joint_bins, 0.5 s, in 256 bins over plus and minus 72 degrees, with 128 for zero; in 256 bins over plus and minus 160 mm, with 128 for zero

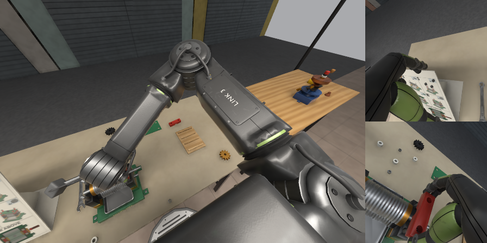R joints 107 -1 -110 118 -117 83 -55, 357 75 978, -1 1 -100, 100 -1 -1, 77, tips 15 -1 125, 24 92 126, 6 92 125, -11 43 56, -22 42 50. L joints 113 71 -87 126 -107 104 -98, 413 337 1152, 0 0 -100, -83 -56 -1, 96, tips 15 10 123, 24 -103 125, 6 -104 125, -10 -40 66, -21 -40 59. Torso joints 454. Base. Head -28 47. Camera 93 -34 1423, 60 -32 -73, -47 -88 0

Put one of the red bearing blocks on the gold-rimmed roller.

118 128 128 127 119 134 127 166 128 128 128 128 128 128 128 128 128 128 128 128 128 128 128 128 128 128 128 128 128 128 255 128 128 128 128 128 128 128 128 128 128 128 128 128 128 128 127 128 128 128 128 128
